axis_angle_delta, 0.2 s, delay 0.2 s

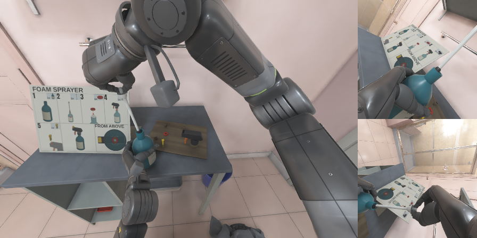R 468 85 356, 69 7 -72, -11 99 -1, 0, tips 15 36 124, 16 57 125, 7 45 63, -10 43 56, -22 42 51. L 502 68 103, 89 -43 -18, -43 -90 -1, 73, tips 16 4 125, 22 -83 125, 5 -84 126, -12 -87 122, -27 -88 109. Base. Head -9 29. Camera 172 -14 485, 77 -13 -63, -15 -99 3

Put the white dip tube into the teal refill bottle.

right position: 0.4 -0.2 -1.1; rotation: 0.58 0.82 0.01 1.2; thumb: 0.2 0.9 -0.3; index: 0.1 -0.8 -0.3; middle: 0.0 0.0 0.0; ring: 0.0 0.0 0.0; little: 0.0 0.0 0.0
left position: 0.0 0.1 -0.4; rotation: 0.05 0.97 -0.23 0.5; gripper: 5.8; thumb: -0.4 -3.7 0.1; index: -0.2 2.2 -0.4; middle: -0.1 1.2 -0.2; ring: 0.1 0.5 0.0; little: 0.0 0.4 0.1
base: 0.0 0.0 0.0
head: -0.1 0.0
